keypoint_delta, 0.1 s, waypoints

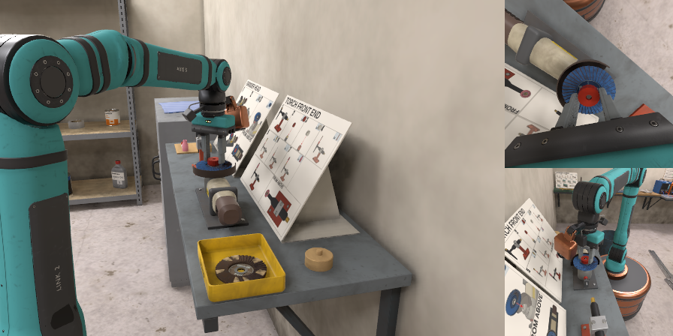R -105 329 1082, 0 100 0, -89 0 45, 37. Camera 445, 0 31 95, 100 0 0

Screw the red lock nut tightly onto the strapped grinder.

R500500498464500482534500518
